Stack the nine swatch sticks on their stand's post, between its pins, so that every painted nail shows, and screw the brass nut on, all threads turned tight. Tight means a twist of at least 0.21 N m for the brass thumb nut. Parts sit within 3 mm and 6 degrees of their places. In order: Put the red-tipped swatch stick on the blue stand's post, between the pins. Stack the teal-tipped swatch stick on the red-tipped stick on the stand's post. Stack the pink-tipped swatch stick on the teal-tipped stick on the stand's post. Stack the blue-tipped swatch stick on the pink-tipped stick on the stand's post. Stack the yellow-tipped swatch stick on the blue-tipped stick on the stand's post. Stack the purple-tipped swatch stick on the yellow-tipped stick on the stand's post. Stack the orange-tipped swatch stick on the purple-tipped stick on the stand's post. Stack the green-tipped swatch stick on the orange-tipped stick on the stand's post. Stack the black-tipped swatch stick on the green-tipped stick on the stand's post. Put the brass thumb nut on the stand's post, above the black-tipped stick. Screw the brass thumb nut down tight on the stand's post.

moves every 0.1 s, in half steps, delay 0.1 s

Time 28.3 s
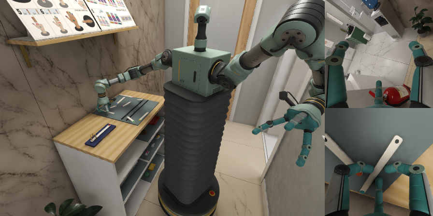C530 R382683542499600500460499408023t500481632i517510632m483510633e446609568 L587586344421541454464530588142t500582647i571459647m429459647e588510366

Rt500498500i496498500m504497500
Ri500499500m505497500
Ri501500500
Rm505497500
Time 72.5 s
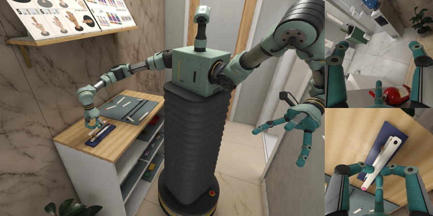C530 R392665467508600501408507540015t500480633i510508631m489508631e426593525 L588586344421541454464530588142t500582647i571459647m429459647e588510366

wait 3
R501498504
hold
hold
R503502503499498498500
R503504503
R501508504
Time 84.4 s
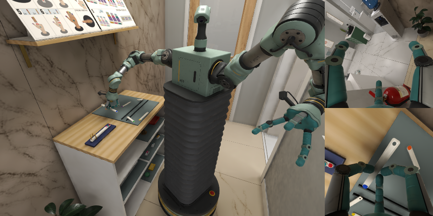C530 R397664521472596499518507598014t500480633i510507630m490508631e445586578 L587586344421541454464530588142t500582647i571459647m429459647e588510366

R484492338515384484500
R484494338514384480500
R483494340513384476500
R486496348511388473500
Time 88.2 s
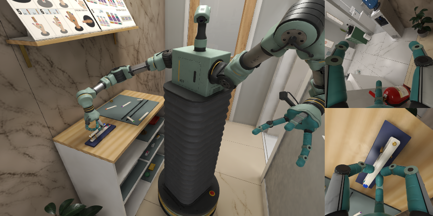C530 R392672467512599500409511540014t500480633i510507630m490507631e427597522 L588587343421541454464530588142t500582647i571459647m429459647e588510366

R501526502
R501516502
R501506502
hold
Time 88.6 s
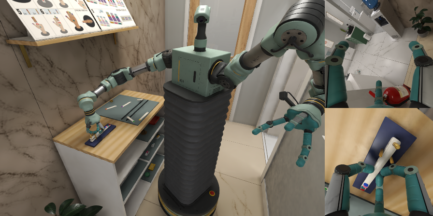C530 R392676467512599500409511540014t500480633i510507630m490507631e428599521 L588586344421541454464530588142t500582647i571459647m429459647e588510366

hold
hold
Ri500498500
Rt500502498i503500501m498499500
Rt500499499i507502502m493502502
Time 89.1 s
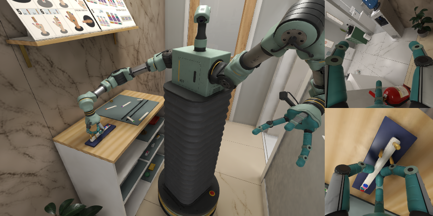C530 R392676467512599500409511540014t500480633i510507630m490507631e428599520 L588586344421541454464530588142t500582647i571459647m429459647e588510366

Rt500497500i510504502m490504502
Rt500496500i509504502m490504502
hold
Rm497501500
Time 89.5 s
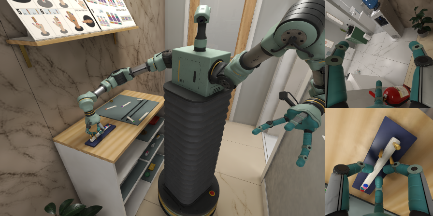C530 R392676467512599500409511540028t500477633i519511632m481511633e428599520 L588586344421541454464530588142t500582647i571459647m429459647e588510366

hold
R501496504
R501488504
R504476505499504503500
R512462510497516510500
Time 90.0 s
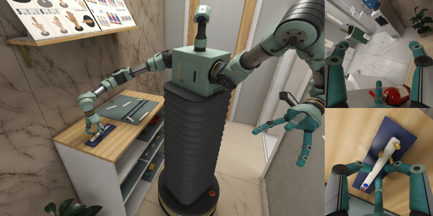C530 R392675467511599500409510540031t500476633i520512633m479511632e427598521 L588587344421541454464530588142t500582647i571459647m429459647e588510366

R525454521495532515500
R545456537493558522500e511504602
R563464552491580522500
R577476561487596524500
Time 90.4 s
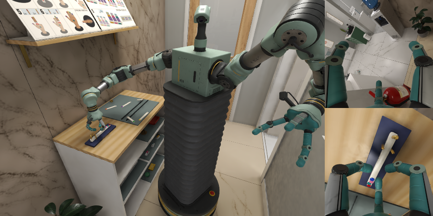C530 R397669470501600496419503559031t500476633i520512633m479511632e429598538 L587587343421541454464530588142t500582647i571459647m429459647e588510366

R582486564483604523500
R587492564479610518500
R588496566477612513500
R588496568480614503500
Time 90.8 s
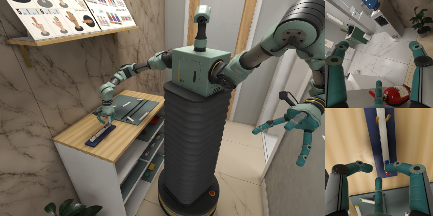C530 R410666481484598491468504595031t500476633i520512633m479511632e436600557 L588586344421541454464530588142t500582647i571459647m429459647e588510366

R586498569482614492500
R584500568488614479500
R584504568494614470500
R584506568499614467500
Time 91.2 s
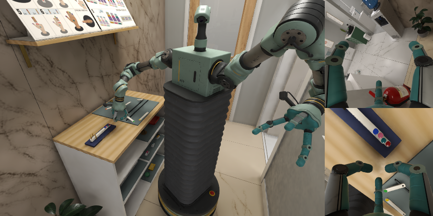C530 R426667494485599494542512590031t500476633i520512633m479511632e442601568 L588586344421541454464530588142t500582647i571459647m429459647e588510366

R582508568501614468500
R584510570503614473500
R585512571503616480500e542498553
R585516571502616489500
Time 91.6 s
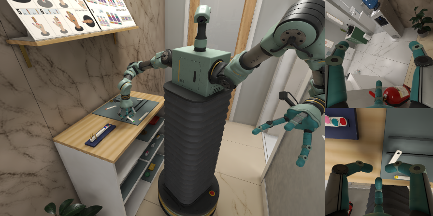C530 R439668505499600499586501550031t500476633i520512633m479511632e448600576 L587586344421541454464530588142t500582647i571459647m429459647e588510366

R585516571501614496500
R582516568503608501500
R575516562501598502500
R560518549501578502500
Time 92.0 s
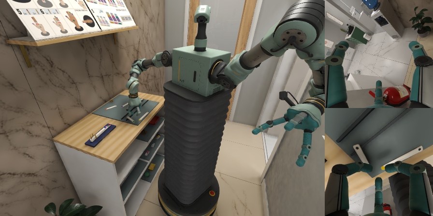C530 R453671517501600500599499486031t500476633i520512633m479511632e456596586 L588586344421541454464530588142t500582647i571459647m429459647e588510366

R546520534501556502500
R533520520501532502500
R525518510
R520512503500504500500
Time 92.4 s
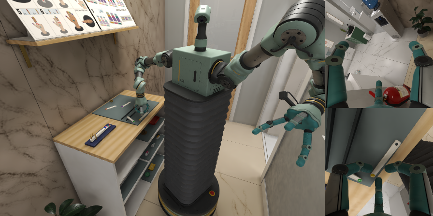C530 R461675522500600500590500455031t500476633i520512633m479511632e459596589 L587586344421541454464530588142t500582647i571459647m429459647e588510366

R517508500
R513504502
hold
hold
